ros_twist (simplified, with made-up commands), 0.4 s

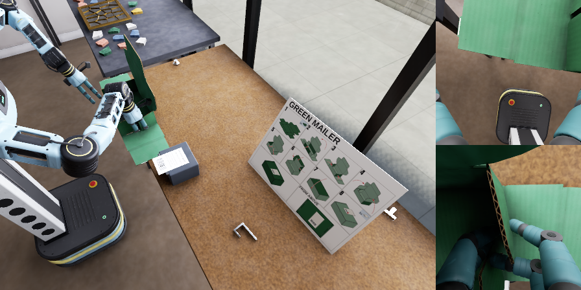R 489 -131 801, 17 2 -99, -3 -100 -2, 0, tips 17 -5 130, 19 7 129, -19 -16 107, -19 -31 132. L 364 213 801, 31 -2 -95, 12 -99 6, 112, tips 19 94 113, 19 -94 113, -19 -94 113, -19 94 113. Base. Camera 398 -933 1629, 31 53 -79, 86 -51 -1

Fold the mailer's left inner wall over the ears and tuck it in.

right_twist: {linear: {x: -0.001, y: 0.001, z: 0.001}, angular: {x: 0.00, y: 0.00, z: 0.00}}
right_gripper: {position: 0.000}
right_thumb: {thumb_x: 0.000, thumb_y: 0.000, thumb_z: 0.000}
right_index: {index_x: 0.000, index_y: 0.000, index_z: 0.000}
right_middle: {middle_x: 0.000, middle_y: 0.000, middle_z: 0.000}
right_ring: {ring_x: 0.000, ring_y: 0.000, ring_z: 0.000}
left_twist: {linear: {x: -0.014, y: 0.211, z: -0.072}, angular: {x: -0.67, y: 0.24, z: 0.10}}
left_gripper: {position: 0.112}
left_thumb: {thumb_x: 0.000, thumb_y: 0.000, thumb_z: 0.000}
left_index: {index_x: 0.000, index_y: 0.000, index_z: 0.000}
left_middle: {middle_x: 0.000, middle_y: 0.000, middle_z: 0.000}
left_ring: {ring_x: 0.000, ring_y: 0.000, ring_z: 0.000}
cmd_vel: {linear: {x: 0.000, y: 0.000}, angular: {z: 0.000}}
